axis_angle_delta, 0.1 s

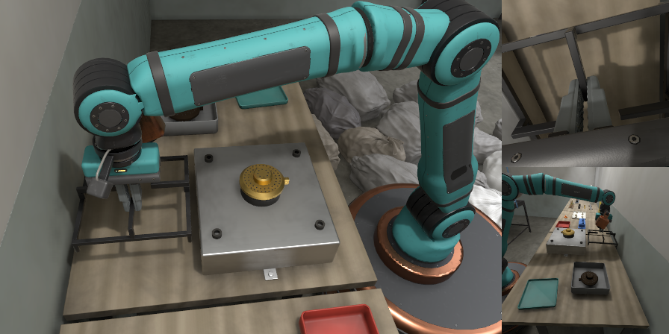R 808 289 110, -1 1 -100, 98 19 0, 7. Camera 616 717 666, -1 -70 -72, -100 -5 7

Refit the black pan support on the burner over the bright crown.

position: -4.2 -0.8 5.7; rotation: -0.89 -0.36 0.29 0.3; gripper: 0.0
